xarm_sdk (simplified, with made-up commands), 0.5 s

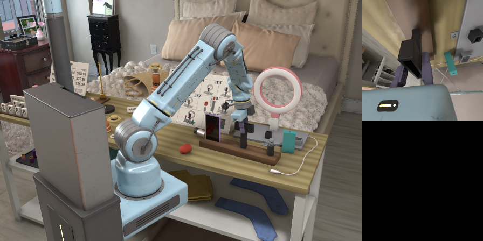R 596 -26 117, 4 -17 -99, 97 25 -1, 28. Base. Camera -589 -909 827, 62 66 -42, 72 -69 -2
arm.set_servo_cartesian([595.7, -26.1, 117.1, -179.7, 9.8, 104.5])
arm.set_gripper_position(326)
base.move(0.0, 0.0, 0.0)

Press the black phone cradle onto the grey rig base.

arm.set_servo_cartesian([593.5, -27.3, 114.9, -180.2, 10.1, 104.5])
arm.set_gripper_position(0)
